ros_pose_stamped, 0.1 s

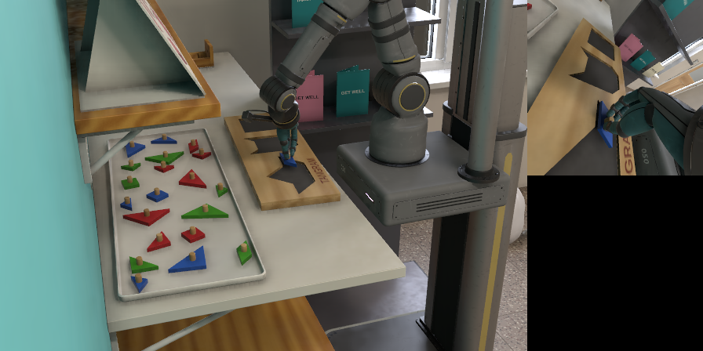R 298 -101 47, 1 1 -100, -57 -82 -1, 7, tips 13 31 105, 20 51 105, 5 50 105. Base. Camera 749 1346 736, -23 -87 -44, -96 27 -3
pose: {position: {x: 0.2976, y: -0.1012, z: 0.0467}, orientation: {x: -0.955, y: 0.298, z: -0.001, w: 0.006}}
gripper: {position: 0.0065}
thumb: {thumb_x: 0.0127, thumb_y: 0.0313, thumb_z: 0.1048}
index: {index_x: 0.0196, index_y: 0.0512, index_z: 0.1051}
middle: {middle_x: 0.0054, middle_y: 0.0496, middle_z: 0.1052}
base: {forward: 0.0000, left: 0.0000, turn_left: 0.000}

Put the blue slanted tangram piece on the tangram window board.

pose: {position: {x: 0.2980, y: -0.1014, z: 0.0395}, orientation: {x: -0.954, y: 0.298, z: -0.002, w: 0.006}}
gripper: {position: 0.0032}
thumb: {thumb_x: 0.0128, thumb_y: 0.0335, thumb_z: 0.1042}
index: {index_x: 0.0194, index_y: 0.0503, index_z: 0.1048}
middle: {middle_x: 0.0053, middle_y: 0.0481, middle_z: 0.1045}
